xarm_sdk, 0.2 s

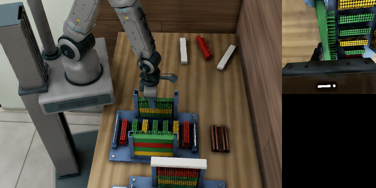R 318 -187 914, 3 -1 -100, -25 -97 0, 33. Base. Camera 166 -1020 1928, 8 65 -75, 98 -18 -4
arm.set_servo_cartesian([318.4, -187.3, 914.1, 179.8, -2.0, -14.6])
arm.set_gripper_position(252)
base.move(0.0, 0.0, 0.0)

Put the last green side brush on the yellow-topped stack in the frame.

arm.set_servo_cartesian([318.3, -187.2, 912.3, 179.8, -2.0, -14.7])
arm.set_gripper_position(329)
base.move(0.1, 0.0, 0.0)
